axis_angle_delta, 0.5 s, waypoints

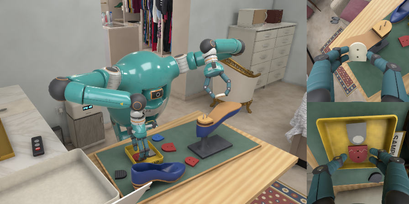R 440 -267 46, 1 0 -100, 100 -8 1, 53, tips 0 -35 146, 12 36 147, -12 35 147. L 506 119 253, 59 -16 -79, -61 -73 -31, 41, tips 0 29 145, 12 -28 146, -12 -29 146. Base. Camera 1179 -671 665, -76 49 -41, 54 84 0

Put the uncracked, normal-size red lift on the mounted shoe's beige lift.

right position: 2.9 2.9 6.0; rotation: 0.08 -0.49 -0.87 15.2; gripper: 5.8; thumb: 0.0 -0.3 0.0; index: 0.0 0.1 0.0; middle: 0.0 0.2 0.0
left position: 0.0 0.0 0.1; rotation: -0.27 -0.95 -0.18 0.1; gripper: 2.6; thumb: 0.0 -1.1 -0.3; index: 0.0 0.9 -0.2; middle: 0.0 1.0 -0.2
